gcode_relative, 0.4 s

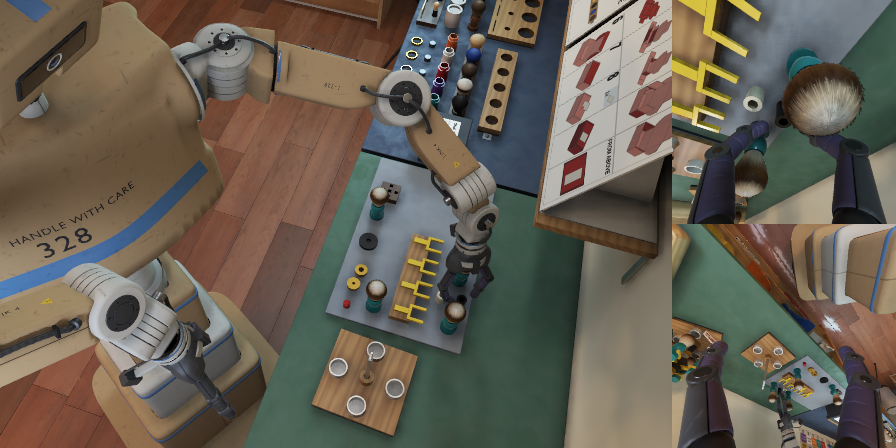R 325 1 273, 6 21 -98, -97 25 0, 126, tips 0 -74 146, 0 74 147. L 462 513 56, 25 -12 -96, 45 89 0, 35, tips 0 26 146, 0 -26 147. Base. Camera 661 -63 1151, -39 38 -84, 66 75 2

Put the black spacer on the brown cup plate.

T2 G91 G1 X0.1 Y-0.4 Z-13.4 A0.0 B0.0 C0.0 S34.4
T2 M100 (thumb) 0.0 2.5 1.0
T2 M100 (index) 0.0 -4.6 1.5
